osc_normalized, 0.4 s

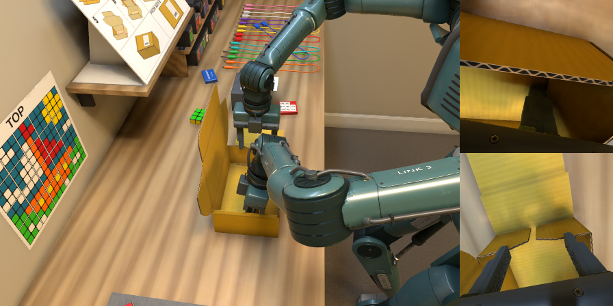R 484 -115 863, 1 0 -100, -100 -1 -1, 73. L 483 72 797, 24 15 -96, -3 99 15, 0. Base. Camera 379 624 1553, 17 -70 -69, -98 -18 -6

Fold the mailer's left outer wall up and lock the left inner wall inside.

[0.001, 0.002, -0.002, -0.005, -0.003, 0.001, -0.33, -0.002, 0.049, 0.005, -0.039, -0.190, -0.021, 0.51, 0.000, 0.000, 0.000]
